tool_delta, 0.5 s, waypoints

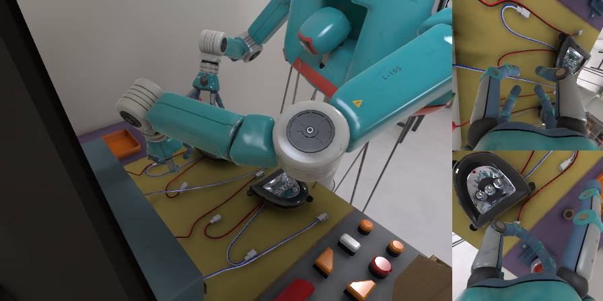R -63 438 731, -15 92 -35, -66 17 73, 0, tips 0 -6 109, 92 0 112, 0 5 108, -93 0 112. L -114 427 493, 12 91 39, -21 -36 91, 38, tips 0 25 123, 26 0 123, 0 -25 123, -26 0 123. Base. Camera 1403, 2 63 78, 100 -3 0

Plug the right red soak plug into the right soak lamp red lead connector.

R488504516493486498527t500486503i504500497m500515504r497500497 L485493543514503501490t500496501i496500500m500504500r504500500 B500500500
